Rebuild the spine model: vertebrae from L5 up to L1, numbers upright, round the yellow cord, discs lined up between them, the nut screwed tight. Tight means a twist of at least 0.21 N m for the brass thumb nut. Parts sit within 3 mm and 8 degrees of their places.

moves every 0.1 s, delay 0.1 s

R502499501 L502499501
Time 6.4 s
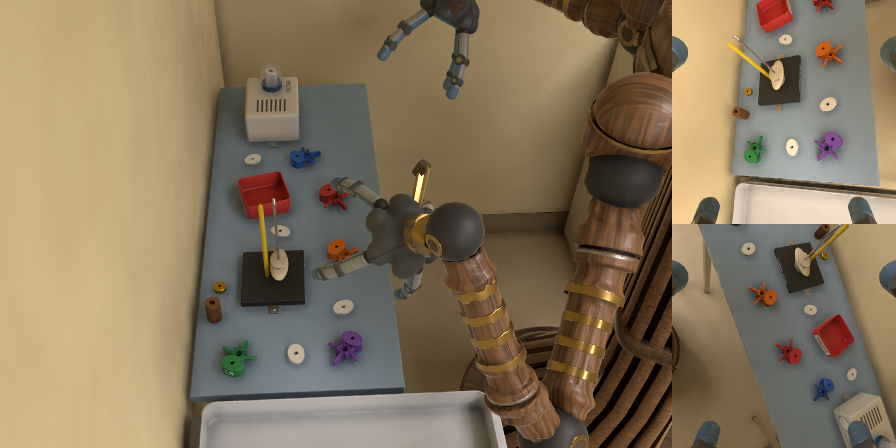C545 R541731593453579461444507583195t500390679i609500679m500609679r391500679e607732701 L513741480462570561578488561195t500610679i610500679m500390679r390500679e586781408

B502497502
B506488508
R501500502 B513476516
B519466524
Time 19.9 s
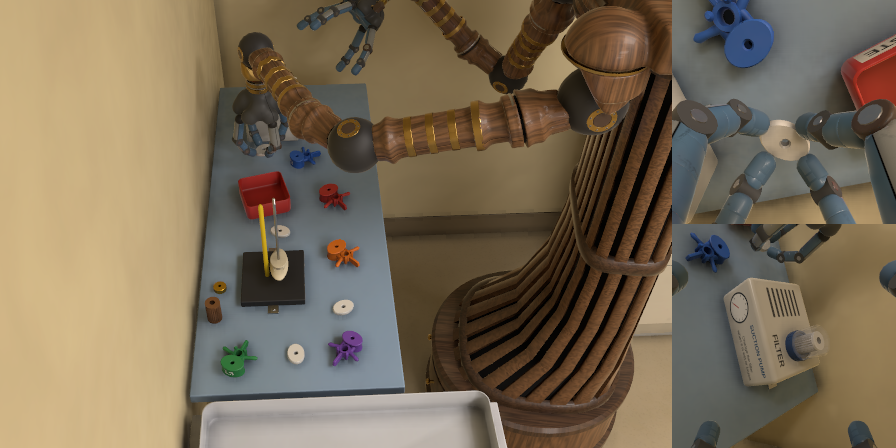C545 R493783698430550449434485574195t500390679i609500679m500609679r391500679e619813710 L453814632498600500555501416032t500527677i530500678m500476676r470500678e509743545

L547487467e505508455
L550491466499502498500e508510457
L550495465e510511459
L548501467499501498500e512513462
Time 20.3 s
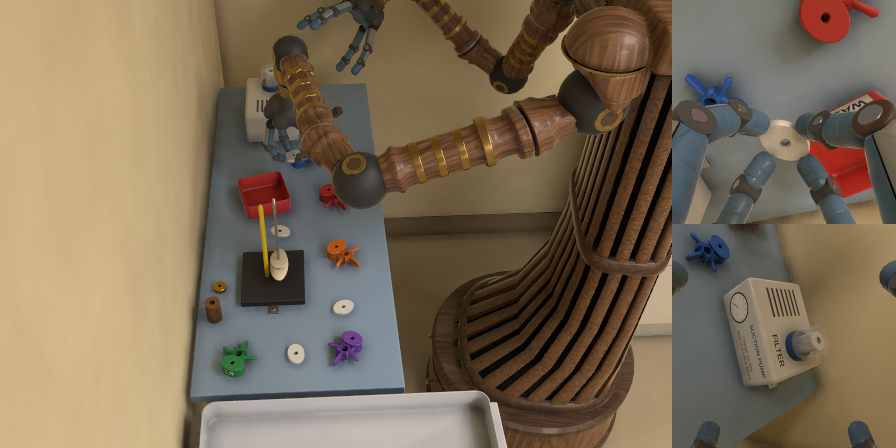C545 R493783698430550449434485574195t500390679i609500679m500609679r391500679e619813710 L474809618498600500553501415032t500527677i530500678m500476676r470500678e511745523

L544506470e514515467
L534508476499501498500e512512476
L524509483e509509484
L514507491
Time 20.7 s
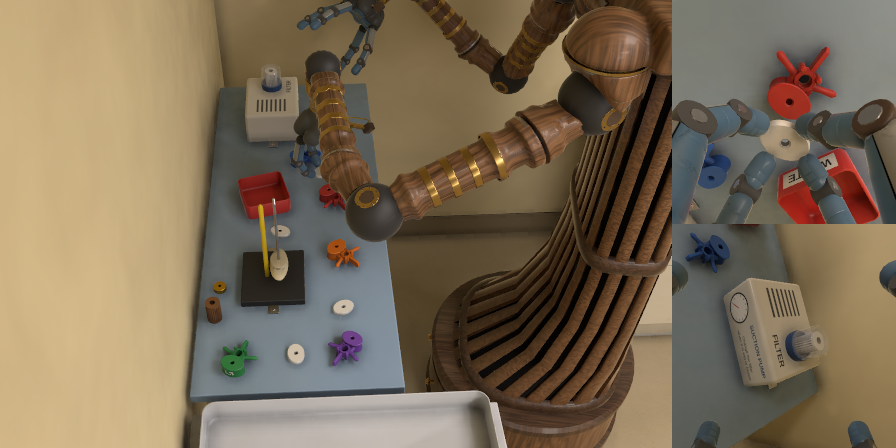C545 R493783698430550449434484574195t500390679i609500679m500609679r391500679e619813710 L491811606498600500552501414032t500527677i530500678m500476676r470500678e517751507

hold
L501500499500500499500
L501499499
hold
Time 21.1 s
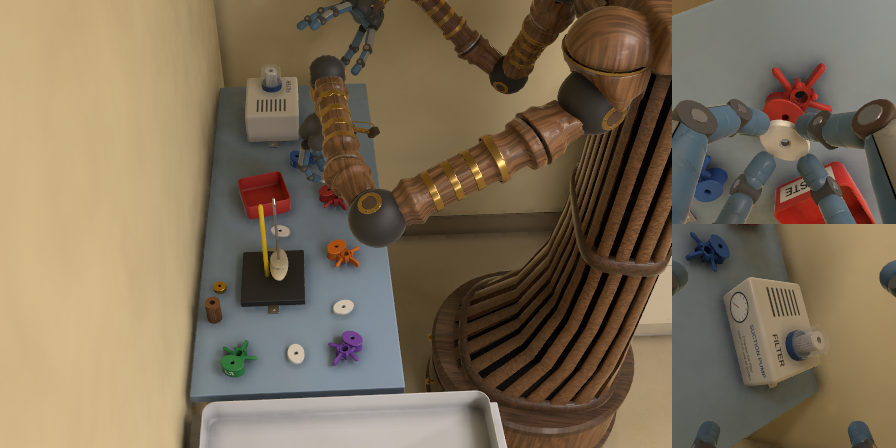C545 R493783698430550449434485574195t500390679i609500679m500609679r391500679e619813710 L493813605500600500551500414032t500527677i530500678m500476676r470500678e519753505

L501506498500501499500
L501514498501503499500
L502517499
L502516499
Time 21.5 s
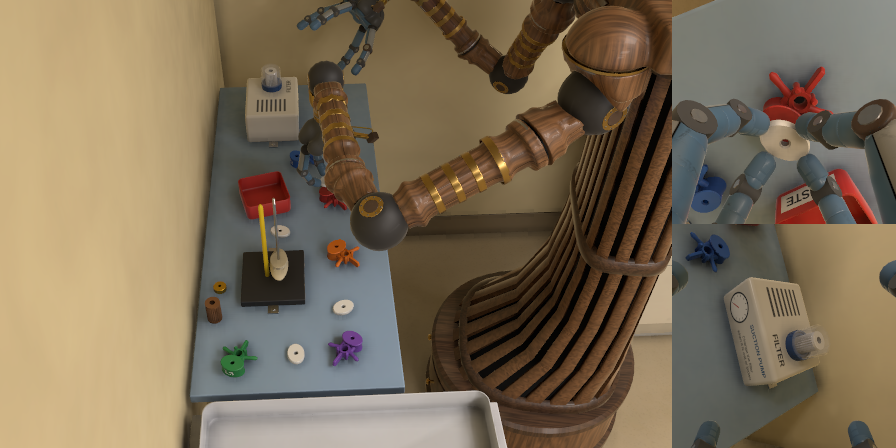C545 R493783698430550449434485574195t500390679i609500679m500609679r391500679e619813710 L493816605501600500550500413032t500527677i530500678m500476676r470500678e519754504

L501512499500501500500
L501509499
L501505500t500501500i495500498m500499500r505500498
Lt500505501i501500500m500493502r499500500
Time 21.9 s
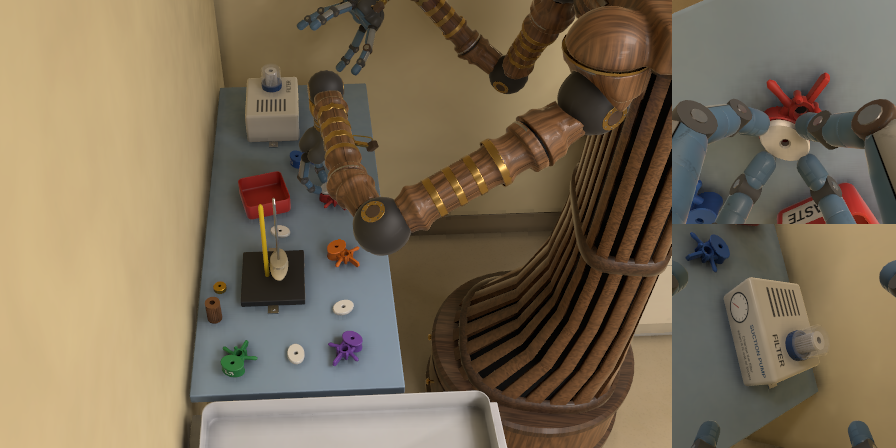C545 R493783698430550449434485574195t500390679i609500679m500609679r391500679e619813710 L493822605501600501548500413032t500527677i530500678m500476676r470500678e521757504

Lt500509502i506500501m500488503r494500501
Lt500509502i507500501m500489503r493499501
Lt500505501
hold
